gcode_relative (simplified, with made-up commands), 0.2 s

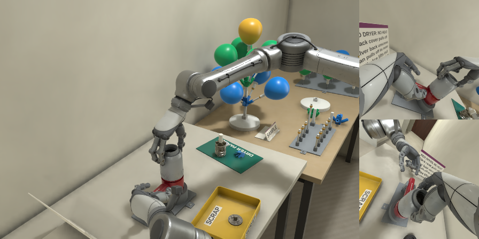R 693 59 174, 1 -1 -100, 20 98 -1, 67, tips 12 9 134, 26 92 135, 7 93 135, -11 46 60. L 644 187 151, 32 -89 -34, -94 -34 0, 30, tips 13 -19 134, 16 -82 135, 7 -47 81, -11 -43 72. Base. Camera 158 702 735, 54 -70 -46, -80 -59 -4

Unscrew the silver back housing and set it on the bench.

T1 G91 G1 X0.8 Y-0.3 Z0.0 A-0.2 B0.1 C21.9 S52.0
T2 G91 G1 X0.0 Y0.0 Z0.0 A0.0 B0.0 C0.0 S29.8
